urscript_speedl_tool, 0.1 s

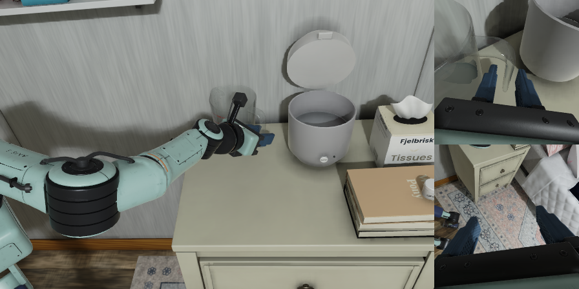R -386 249 30, 63 67 40, 76 -42 -49, 94. L 58 577 711, 59 51 63, 68 10 -72, 33. Camera 645, -6 64 76, 100 10 0

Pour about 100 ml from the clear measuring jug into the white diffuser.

speedl(in_tool([0.000, 0.000, 0.000, 0.00, 0.00, 0.00]), a=5) # right
rq_move(0) # right
speedl(in_tool([0.001, 0.005, -0.059, 0.00, 0.00, 0.00]), a=5) # left
rq_move(166) # left
